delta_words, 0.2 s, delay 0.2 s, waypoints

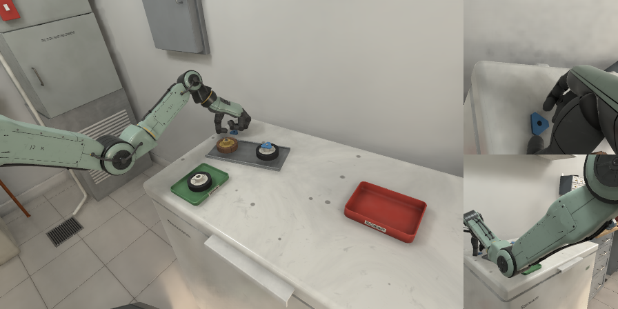R -64 543 911, 0 100 0, 100 0 7, 28, tips 22 24 129, 22 89 131, 8 53 89, -14 48 79. Camera 547, -8 58 81, 99 13 0

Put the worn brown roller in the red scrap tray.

R left 5 up 51 near 27 tipaway 7 cw 5 tipright 1 open 20t498484519i498513518m500500500r500500500
